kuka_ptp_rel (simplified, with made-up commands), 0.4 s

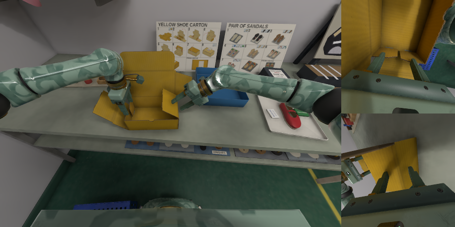R joints 87 37 -93 90 134 -54 48, 524 -38 97, -2 74 -67, 2 -67 -74, 54. L joints 92 40 -87 96 118 -106 -3, 519 195 93, 0 -1 -100, -100 4 0, 69. Torso joints 287. Base. Head 0 52. Camera 161 -1 495, 62 0 -79, 0 -100 0

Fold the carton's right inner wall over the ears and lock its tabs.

R: PTP_REL {A1 2.22, A2 -3.08, A3 -3.69, A4 -0.82, A5 -4.44, A6 0.21, A7 5.15}
R: GRIP(58.3)
L: GRIP(69.1)
